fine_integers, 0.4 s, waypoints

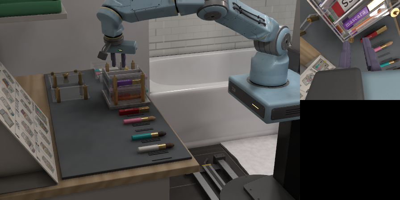R 679 -9 180, -7 -24 -97, -91 42 -3, 23. Base. Camera 967 1447 665, -25 -89 -39, -96 28 -1
67880,-910,17990,15811,-24735,2464,2317,0,0,0

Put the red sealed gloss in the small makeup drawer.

68156,1727,16725,8688,-27484,1756,2317,0,4,0
